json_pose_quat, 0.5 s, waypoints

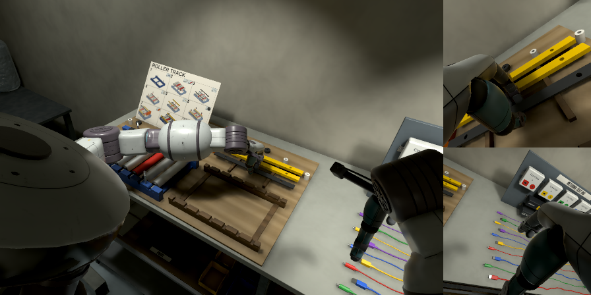R 635 -256 320, 0 0 -100, 100 0 0, 119, tips 21 -14 152, 30 130 154, 6 130 155. L 880 239 40, 11 2 -99, -97 -24 -11, 17, tips 21 -41 152, 30 -78 154, 6 -79 154. Base. Camera 128 -288 795, 59 56 -59, 72 -70 6
{"right": {"position": [0.635, -0.256, 0.320], "rotation": [0.000, 0.707, 0.707, 0.000], "gripper": 0.119, "thumb": [0.021, -0.014, 0.152], "index": [0.030, 0.130, 0.154], "middle": [0.006, 0.130, 0.155]}, "left": {"position": [0.880, 0.239, 0.040], "rotation": [0.039, -0.786, 0.616, -0.037], "gripper": 0.017, "thumb": [0.021, -0.041, 0.152], "index": [0.030, -0.078, 0.154], "middle": [0.006, -0.079, 0.154]}, "base": [0.000, 0.000, 0.000]}

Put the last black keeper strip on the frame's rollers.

{"left": {"position": [0.870, 0.247, 0.142], "rotation": [0.038, -0.786, 0.616, -0.037], "gripper": 0.002, "thumb": [0.023, -0.054, 0.148], "index": [0.029, -0.069, 0.151], "middle": [0.006, -0.074, 0.152]}}
